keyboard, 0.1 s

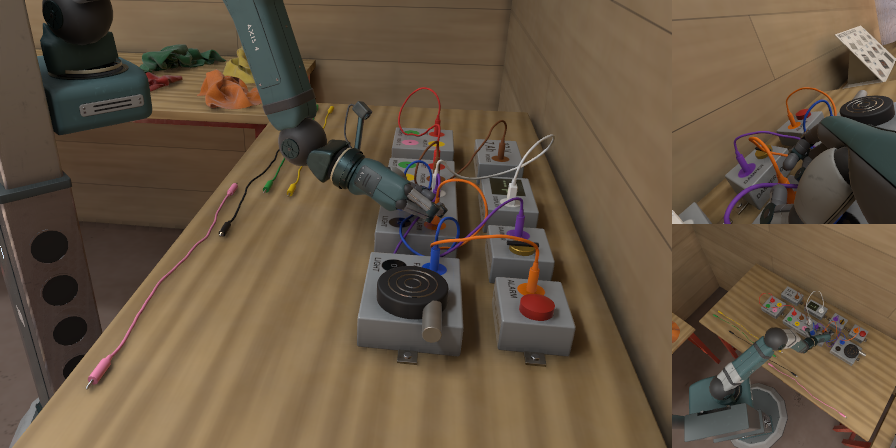R 160 403 835, 88 44 16, 19 -3 -98, 11, tips 17 29 106, 18 66 108, 6 43 74. Base. Camera 481, 0 46 89, 100 0 0

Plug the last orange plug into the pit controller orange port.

> d1 r1 s1 j1 x1
